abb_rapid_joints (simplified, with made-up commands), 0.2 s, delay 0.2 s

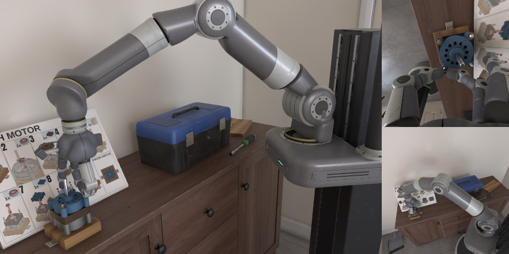R joints -11 44 -3 75 -17 71 46, 712 108 124, 0 0 -100, 53 -85 0, 3, tips 0 -15 158, 30 94 176, 0 11 160, -30 96 176. Torso joints 723. Base. Camera 473 915 555, -7 -95 -31, -100 8 -3
MoveAbsJ [-10.9,44.1,-2.5,75.4,-17.4,71.0,46.2], v10, fine, tool0;
g_MoveTo 2.6;
Set_thumb [0.0,-14.8,158.2];
Set_index [30.3,94.4,176.1];
Set_middle [0.0,11.1,160.1];
Set_ring [-30.3,95.6,176.2];
Set_torso [723.2];
Set_base [0.0,0.0,0.0];

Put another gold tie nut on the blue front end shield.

MoveAbsJ [-10.9,44.3,-2.5,75.5,-17.2,70.5,46.4], v10, fine, tool0;
g_MoveTo 0.0;
Set_thumb [0.0,-10.0,155.8];
Set_index [30.3,94.1,176.2];
Set_middle [0.0,3.1,156.0];
Set_ring [-30.3,96.1,175.8];
